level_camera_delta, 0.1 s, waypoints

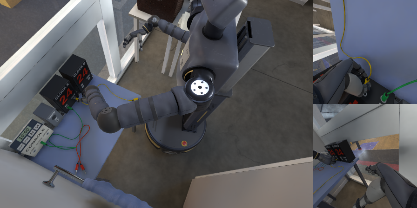R -70 961 846, -17 58 -80, -98 0 20, 96, tips 15 -12 123, 21 106 124, 4 106 125, -13 107 122, -28 104 102. L -358 1009 468, -82 57 -8, -38 -64 -66, 8, tips 16 -30 124, 15 -64 125, 7 -43 72, -10 -41 64, -22 -40 57. Base. Camera 1052, 8 91 41, 100 -9 0

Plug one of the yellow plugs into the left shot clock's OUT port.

R500500500500500500500t500500500 L508501495500500500499t500500500i500500500m500500501r500501501l501500502 B500500499
